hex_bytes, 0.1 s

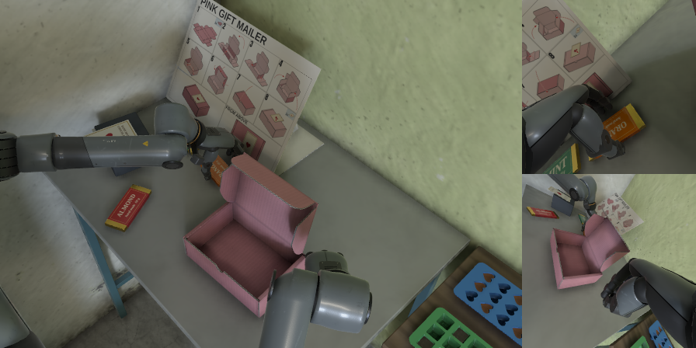R 91 858 472, 0 100 6, 2 -6 100, 0, tips 15 42 122, 24 52 125, 6 54 124, -13 51 121. L -96 999 890, -1 100 0, -81 -1 -59, 66, tips 17 -5 124, 27 -88 125, 6 -88 125, -16 -88 121. Base. Camera 1024, 0 75 66, 100 0 0

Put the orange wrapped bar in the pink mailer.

800800800800800800FFF8008008008007F47F88008008008008008007FC8048028008008004EE800800800800800800800800800800800800800800800
